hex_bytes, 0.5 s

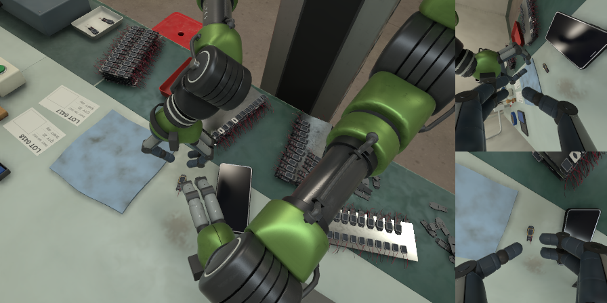R -47 554 330, 4 100 -3, 100 -4 -1, 24, tips 0 -21 129, 12 20 131, -12 20 130. L -7 490 203, -31 50 81, 18 87 -47, 22, tips 0 -5 137, 12 -44 147, -12 -44 147. Camera 621, 7 84 54, 100 -9 0

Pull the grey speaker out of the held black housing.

8048008E28608267B3CF6800800800800800800800800800800800800800800800D42800800800800800800800800800
